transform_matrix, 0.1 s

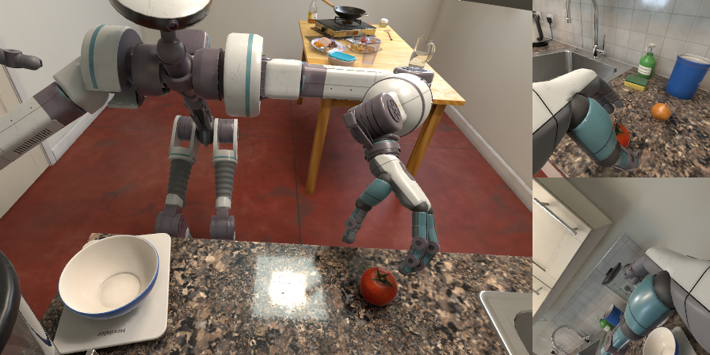R 607 -133 1268, 28 96 -8, 96 -27 11, 119, tips 21 -14 152, 30 130 154, 6 130 155. L 662 467 1012, 54 -35 -76, -66 -74 -12, 86, tips 21 -5 153, 30 -111 155, 6 -111 155. Camera 1022 256 1453, -77 1 -63, -3 100 5
right matrix: -0.086 0.955 0.283 0.607 0.110 -0.273 0.956 -0.133 0.990 0.113 -0.082 1.268; gripper: 0.119; thumb: 0.021 -0.014 0.152; index: 0.030 0.130 0.154; middle: 0.006 0.130 0.155
left matrix: 0.525 -0.656 0.542 0.662 -0.568 -0.744 -0.352 0.467 0.635 -0.123 -0.763 1.012; gripper: 0.086; thumb: 0.021 -0.005 0.153; index: 0.030 -0.111 0.155; middle: 0.006 -0.111 0.155

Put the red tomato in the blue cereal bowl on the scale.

right matrix: -0.085 0.955 0.283 0.607 0.110 -0.274 0.956 -0.133 0.990 0.113 -0.082 1.268
left matrix: 0.580 -0.606 0.544 0.659 -0.515 -0.791 -0.331 0.495 0.631 -0.088 -0.771 1.009; gripper: 0.087; thumb: 0.021 -0.004 0.153; index: 0.030 -0.112 0.155
